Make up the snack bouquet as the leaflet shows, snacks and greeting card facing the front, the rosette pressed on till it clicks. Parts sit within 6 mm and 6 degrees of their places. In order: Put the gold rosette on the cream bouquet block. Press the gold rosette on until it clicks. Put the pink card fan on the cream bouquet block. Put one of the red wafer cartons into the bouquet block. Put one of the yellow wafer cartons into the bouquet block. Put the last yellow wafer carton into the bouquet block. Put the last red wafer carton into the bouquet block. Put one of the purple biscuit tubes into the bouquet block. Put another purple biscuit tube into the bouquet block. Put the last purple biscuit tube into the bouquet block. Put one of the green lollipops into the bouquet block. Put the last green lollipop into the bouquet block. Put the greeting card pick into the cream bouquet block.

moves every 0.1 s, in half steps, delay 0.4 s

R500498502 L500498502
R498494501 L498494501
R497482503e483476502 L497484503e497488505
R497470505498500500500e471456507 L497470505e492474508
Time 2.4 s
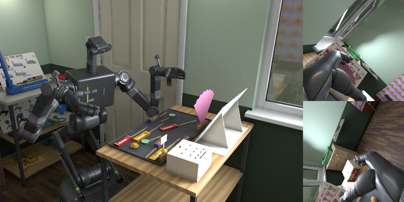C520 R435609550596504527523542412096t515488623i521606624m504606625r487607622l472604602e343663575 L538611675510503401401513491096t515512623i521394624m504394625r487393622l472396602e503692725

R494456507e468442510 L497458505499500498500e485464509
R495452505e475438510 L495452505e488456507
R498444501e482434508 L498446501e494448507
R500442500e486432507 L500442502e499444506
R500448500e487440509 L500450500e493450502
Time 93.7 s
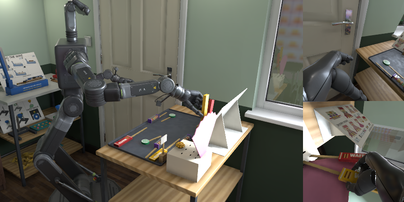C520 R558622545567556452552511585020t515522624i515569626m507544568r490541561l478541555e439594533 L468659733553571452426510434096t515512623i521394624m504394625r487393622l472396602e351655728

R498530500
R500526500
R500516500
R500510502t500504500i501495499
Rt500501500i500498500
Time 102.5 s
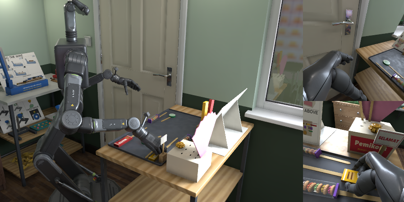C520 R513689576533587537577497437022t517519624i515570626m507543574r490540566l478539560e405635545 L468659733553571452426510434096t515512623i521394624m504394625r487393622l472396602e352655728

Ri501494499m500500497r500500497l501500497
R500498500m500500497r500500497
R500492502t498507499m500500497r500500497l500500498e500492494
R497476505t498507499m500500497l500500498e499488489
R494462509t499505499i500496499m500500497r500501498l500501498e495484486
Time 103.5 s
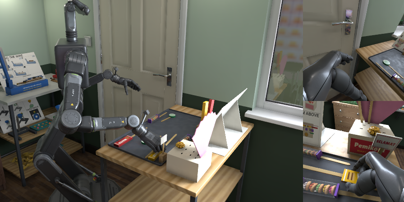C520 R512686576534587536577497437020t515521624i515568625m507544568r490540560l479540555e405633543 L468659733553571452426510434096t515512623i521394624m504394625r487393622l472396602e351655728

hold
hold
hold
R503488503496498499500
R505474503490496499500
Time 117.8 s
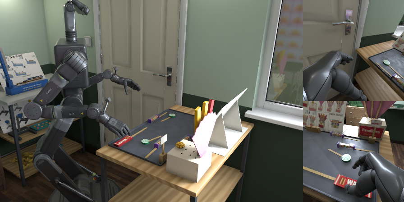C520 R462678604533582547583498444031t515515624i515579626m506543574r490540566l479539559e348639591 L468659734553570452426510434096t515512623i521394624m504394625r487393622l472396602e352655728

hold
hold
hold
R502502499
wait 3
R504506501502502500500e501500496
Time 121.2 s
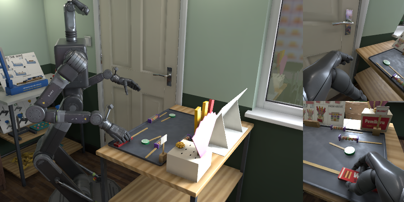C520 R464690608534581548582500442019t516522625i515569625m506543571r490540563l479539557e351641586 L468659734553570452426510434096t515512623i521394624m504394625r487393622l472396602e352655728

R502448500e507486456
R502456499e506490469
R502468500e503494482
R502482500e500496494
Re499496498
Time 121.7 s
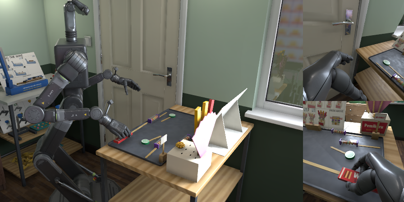C520 R464681608534581548582500442019t515522625i515569625m506543568r490541561l479540555e352639579 L468659734553570452426510434096t515512623i521394624m504394625r487393622l472396602e352655728

hold
hold
R514496493496498501500
R527490482492494500500
R550482467485486500500
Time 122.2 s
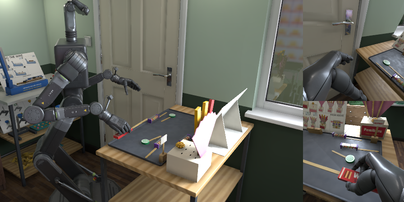C520 R464676608534581548582500442019t515522625i515569625m506543568r490541561l479540555e353637575 L468659734553570452426510434096t515512623i521394624m504394625r487393622l472396602e352655728

R566476453481480503500
R580466444475476502500
R584460439473474501500t501506499e613466389
R584450437471472499500e610444392
R578444435472472497500e597428403
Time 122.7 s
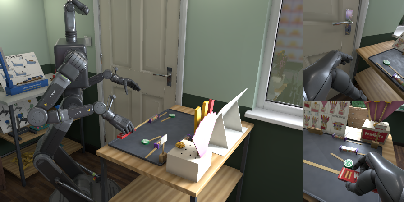C520 R471674603530584544585497448019t515522625i515569625m506543568r490541561l479540555e359639568 L468659734553570452426510434096t515512623i521394624m504394625r487393622l472396602e352655728

R572438438472472495500e581418418
R567434441473472493500e565412430
R561428441472472489500
R557426440472472487500
R551424439473472485500
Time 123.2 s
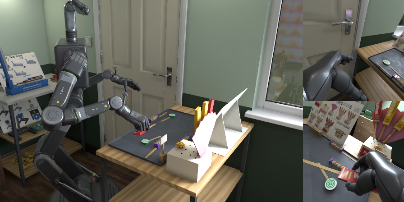C520 R490663586522593529595487472019t515522625i515569625m506543568r490541561l479540555e387629541 L468659733553571452426510434096t515512623i521394624m504394625r487393622l472396602e352655728

R549422436475474483500
R546422435476476481500
R544424433474476481500e504476493
R543428430472478480500e503490497
R541432430472478478500
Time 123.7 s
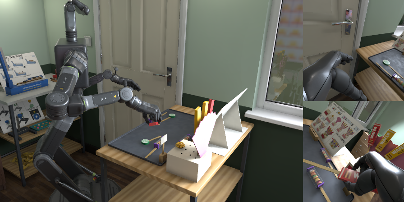C520 R505644570526596512596473501019t515522625i515569625m506543568r490541561l479540555e399608528 L468659733553571452426510434096t515512623i521394624m504394625r487393622l472396602e351655728

R537438429472478478500
R535442426472480478500e512502501
R535448428471480478500e512512503
R534454432471480478500
R531460436468482479500
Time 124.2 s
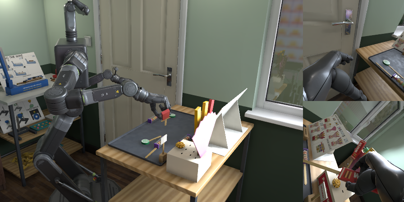C520 R516626551542591498588460527019t516522625i515569625m506543568r490541561l479540555e400601525 L468659733553571452426510434096t515512623i521394624m504394625r487393622l472396602e351655728

R529466437468484479500
R526474440466484479500
R525482444466484481500
R528490447465484483500
R531498450467486483500
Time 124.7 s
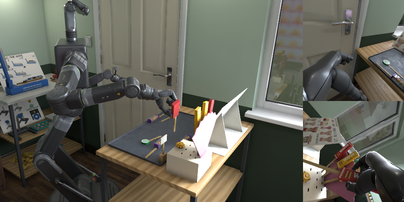C520 R524614532559579485573456552019t516522625i515569625m506543568r490541561l479540555e404601525 L468659733553571453426510434096t515512623i521394624m504394625r487393622l472396602e351655728

R531510458469488486500
R531518467472490487500e526504505
R528524478482492491500e524502504
R521528489489496495500
R515522500494498499500
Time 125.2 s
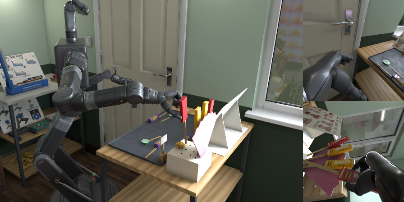C520 R532611517573563473558463572019t516522625i515569625m506543568r490541561l479540555e410602526 L468659733553571453426510434096t515512623i521394624m504394625r487393622l472396602e351655728

R507516504
hold
hold
hold
hold
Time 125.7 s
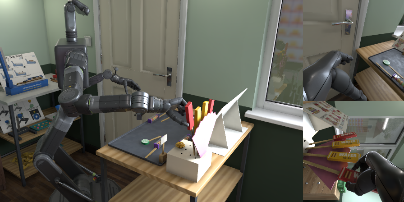C520 R537617513578555470553470579019t516522625i515569625m506543568r490541561l479540555e415604527 L468659733553571453426510434096t515512623i521394624m504394625r487393622l472396602e351655728

hold
hold
R503498505
R502498507
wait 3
R501500502
R501502502498500501500
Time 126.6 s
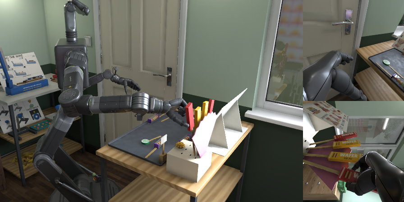C520 R537617513578555470553469579019t516522625i515569625m506543568r490541561l479540555e415604527 L468659733553571453426510434096t515512623i521394624m504394625r487393622l472396602e351655728

R503502503
R503502503
R501500502498500500500
hold
hold
hold
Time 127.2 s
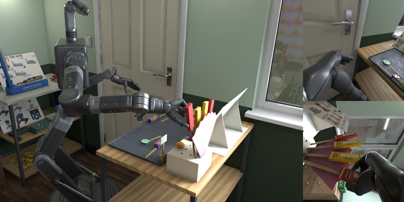C520 R537618513577556469553471580019t516522625i515569625m506543568r490541561l479540555e415604527 L468659733553571453426510434096t515512623i521394624m504394625r487393622l472396602e351655728

R503500505
R503502505
R505504505
R505504503
R506504501
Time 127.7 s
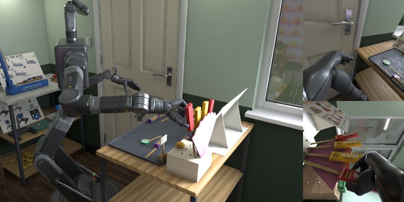C520 R537618513577555469553471580019t516522625i515569625m506543568r490541561l479540555e415604527 L468659733553571452426510434096t515512623i521394624m504394625r487393622l472396602e351655728

R504504501
R503502503
R503502505
R503504505
R500506506
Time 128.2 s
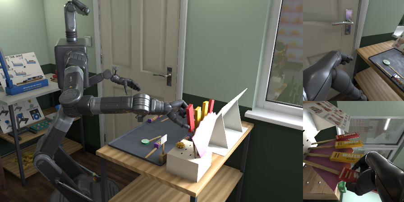C520 R538619513577555469553471580019t516522625i515569625m506543568r490541561l479540555e416604527 L468659733553571453426510434096t515512623i521394624m504394625r487393622l472396602e351655728

hold
R501500504
hold
hold
hold
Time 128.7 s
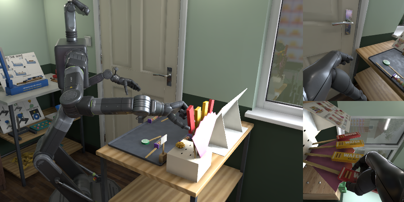C520 R539621514577555469553471580019t516522625i515569625m506543568r490541561l479540555e416605528 L468659733553571452426510434096t515512623i521394624m504394625r487393622l472396602e351655728

R503506505
R504514507
R506526510
R507532512e504514507
R507538514e504516507
R507532512e506518508
R506524510e506518508
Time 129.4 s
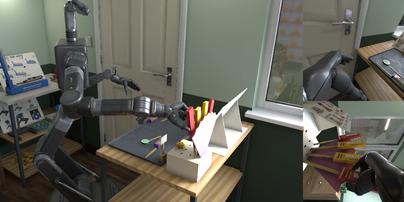C520 R539623514577555469553471580019t516522625i515569625m506543568r490541561l479540555e416606528 L468659733553571453426510434096t515512623i521394624m504394625r487393622l472396602e351655728

R504512507t500505499i500496499e505510505
R503506505t500502500i500499500e501504502
Rt500499500i500501500e502502500
Rt500498500i500501500
Rt500498500i500502500
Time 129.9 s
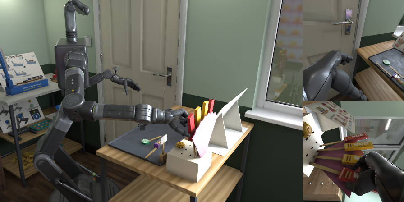C520 R540631517577555469553471580019t516522625i515569625m506543568r490541561l479540555e417610530 L468659733553571452426510434096t515512623i521394624m504394625r487393622l472396602e351655728

Rt500497500i500502500
Rt500495500i500505500m500500501r500500501l500500501
Rt500496500m500500503r500500502l500500502
Rm500500505r500499503
Rt499500500r500500502l500500502
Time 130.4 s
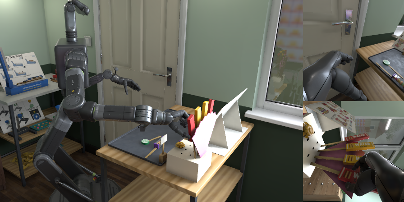C520 R541632517577555469553471580023t515520625i515572626m506543568r490541561l479540555e418611530 L468659733553571452426510434096t515512623i521394624m504394625r487393622l472396602e351655728

Rt500501500i500501500m500500503r500500502
Rr500500502l500500501
Rl500500501
hold
hold
R492494506l501499501
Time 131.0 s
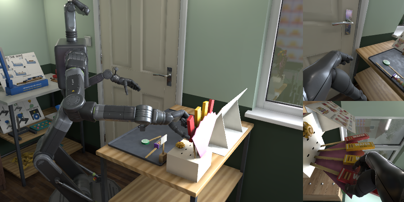C520 R541632517577555469553471580028t515517625i515577626m506543574r490540565l478540558e418611530 L468659733553571453426510434096t515512623i521394624m504394625r487393622l472396602e351655728

R483488510
R466480518
R453476531502500500500t500502500i500498500
R438482548505502503500t500505499i500495499r500500499l500500499
R430490563511502505500t500502500i500498500r500500501l501500500e422484490
R427500574515504506500r500500501l500500501
R428512587518504509500l500500501e426488500
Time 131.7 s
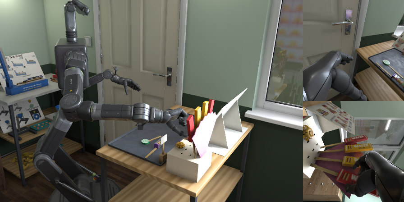C520 R537630518577555469553471580028t515517625i515577626m506543574r490540566l479539559e413610529 L468659733553571452426510434096t515512623i521394624m504394625r487393622l472396602e351655728

R433520592520506509500t500499500e435512510
R440524598522508510500r500500499e445536521
R449528601524510510500e459560533
R459530605526512511500
R471534606528514511500
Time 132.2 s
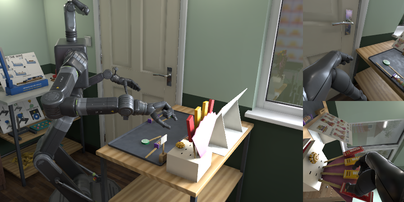C520 R519629534574561473556466575025t515519625i515575626m506543574r490540567l479539560e394606527 L468659733553571452426510434096t515512623i521394624m504394625r487393622l472396602e351655728

R480538609528516511500
R489538609530516512500e512602582
R494538610532518512500
R499538609532518512500
R503538610532520512500
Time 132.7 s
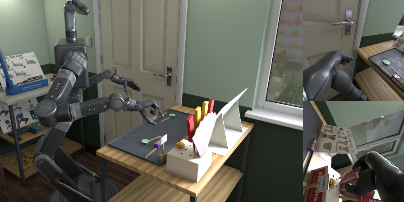C520 R506637560566572480566456561026t515519624i515575626m506543574r490540566l478539560e385623537 L468659733553571453426510434096t515512623i521394624m504394625r487393622l472396602e352655728

R506536607531520514500
R506534607533522515500
R504534604531522514500e517542610
R504534606531522514500e516526581
R503532602531522514500e518516558
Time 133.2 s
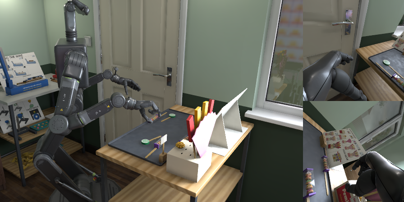C520 R504647588556582492579450536026t515519624i515575626m506543574r490540566l478539560e390649563 L468659733553571453426510434096t515512623i521394624m504394625r487393622l472396602e352655728

R503530600531522514500e519510556
R503532602531524516500e522508553
R501534601529524516500e524506550
R500536603529524516500e525506546
R498534603529524516500e530504545
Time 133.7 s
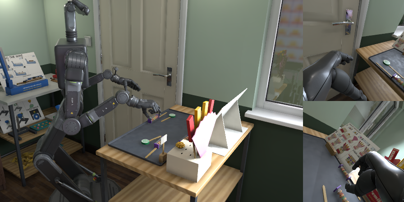C520 R505656616545589507589454505026t515519624i515575626m506543574r490540566l478539560e395659589 L468659734553570452426510433096t515512623i521394624m504394625r487393622l472396602e351655728

R499534601529524516500e535500542
R499536601529526516500e538498539
R498538603529526518500e544496538
R497536600529524518500e546494539
R497534594527522515500e544494538
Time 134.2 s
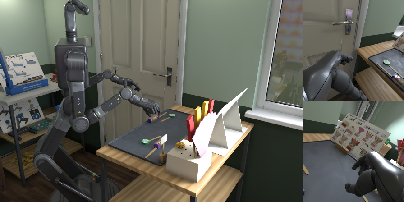C520 R505665642537591522592469476026t515519624i515575626m506543574r490540566l478539560e401661602 L468659734553570452426510433096t515512623i521394624m504394625r487393622l472396602e351655728

R498528582524522512500e541492533
R499522562518516511500e538492522
R500514539513510507500e530492510
R500508516e518496503
Re506498500
